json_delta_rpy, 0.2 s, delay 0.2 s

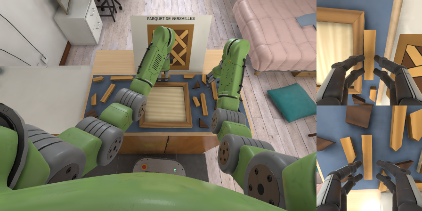R 585 -266 50, 0 0 -100, -8 100 0, 34, tips 18 -25 147, 18 25 147, -18 25 147, -18 -25 147. L 602 30 69, 1 0 -100, 99 15 1, 19, tips 18 17 147, 18 -18 147, -18 -18 146, -18 18 146. Base. Head 5 64. Camera 98 5 737, 43 4 -90, 9 -100 0

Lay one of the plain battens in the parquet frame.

{"right": {"position": {"x": -0.4, "y": 0.1, "z": 0.3}}, "left": {"position": {"x": -55.6, "y": 1.1, "z": -0.1}, "rotation": {"roll": 0.2, "pitch": -0.1, "yaw": -11.9}, "grip": 0.04}}
